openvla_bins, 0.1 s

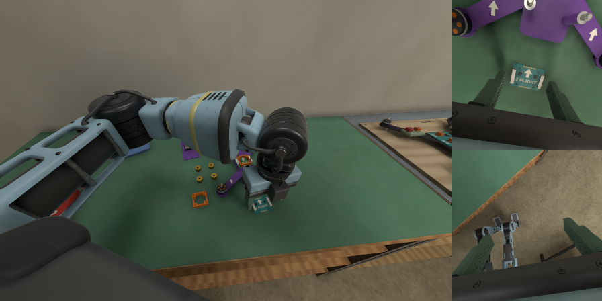R 394 115 139, 0 72 69, 95 22 -24, 110. L 94 127 387, 0 73 68, 96 -19 20, 65. Base. Head 19 44. Camera 385, 0 -72 -69

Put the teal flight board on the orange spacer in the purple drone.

128 128 128 128 128 128 255 128 130 130 128 128 128 150 128 128 128 128 128
